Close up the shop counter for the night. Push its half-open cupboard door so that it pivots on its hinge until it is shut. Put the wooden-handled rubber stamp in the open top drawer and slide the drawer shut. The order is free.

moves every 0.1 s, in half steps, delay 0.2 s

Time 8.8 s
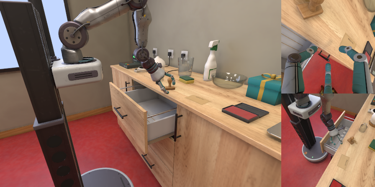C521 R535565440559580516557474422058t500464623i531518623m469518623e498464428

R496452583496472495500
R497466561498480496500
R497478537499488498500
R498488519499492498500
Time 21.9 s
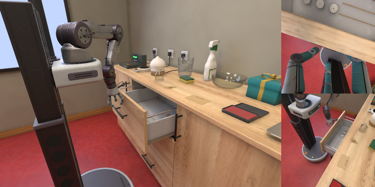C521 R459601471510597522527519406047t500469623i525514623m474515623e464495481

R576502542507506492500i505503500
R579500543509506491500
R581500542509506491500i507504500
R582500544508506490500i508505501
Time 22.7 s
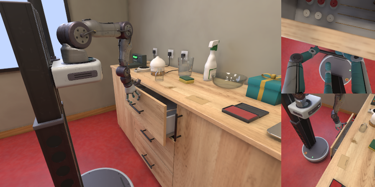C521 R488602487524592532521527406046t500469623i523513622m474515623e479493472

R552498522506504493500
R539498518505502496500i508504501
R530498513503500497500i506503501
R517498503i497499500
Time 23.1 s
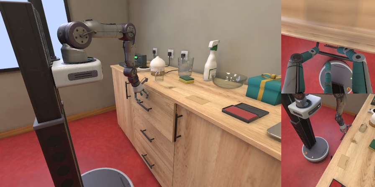C521 R501602494530589535519531407049t500469623i528516623m474515623e482495469

Ri498499500
R505498506
Ri502501501
R499498507t500494500i509505501m494503500
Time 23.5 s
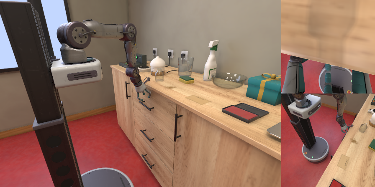C521 R505602495531588536518532407047t500469623i526515623m474515623e483495468

R485494500501498502500t500489500i516509500m490506500
R467486491499498503500i518510500
R447472476498498505500i515509499
R434456466499498507500i502501500
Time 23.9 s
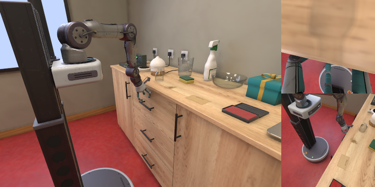C521 R504602495531588536518532407057t500464623i529517623m470518623e483495469

R434442466i497498500
R445436470500498504500i495497500
R460446479
R476460487499500503500i498499500
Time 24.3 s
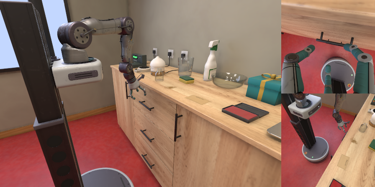C521 R492593489528589536518532407073t500459623i540523623m464521623e479485471

R489478494
R497492497
R499500498500500500500
R501500497
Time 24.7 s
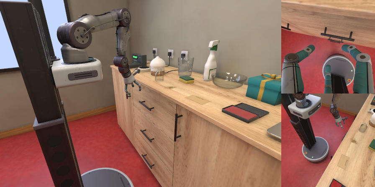C521 R486585486526590536518532407071t500459623i537521623m464521623e476477470

hold
hold
hold
hold
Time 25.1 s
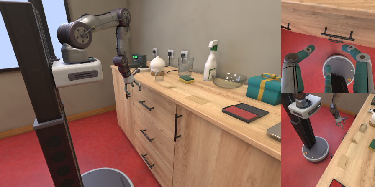C521 R486585486526590536518532407070t500459623i536521623m464521623e476477470

hold
hold
hold
hold
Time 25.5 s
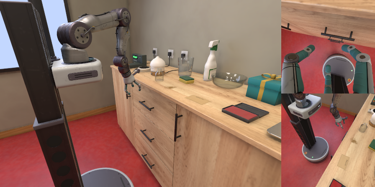C521 R486585486526590536518532407070t500459623i536521623m464521623e476477470

done
